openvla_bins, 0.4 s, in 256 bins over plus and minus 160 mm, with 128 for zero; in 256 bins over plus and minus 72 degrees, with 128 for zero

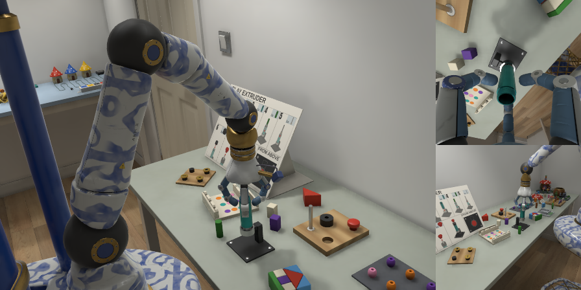R 69 160 1046, 6 90 43, -89 25 -39, 41, tips 0 -28 133, 24 14 133, -25 15 133. Base. Camera 1494, -9 -91 -40

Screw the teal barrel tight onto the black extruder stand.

128 128 128 124 91 112 73 128 128 128 128 128 128 128 128 128 128 128 128
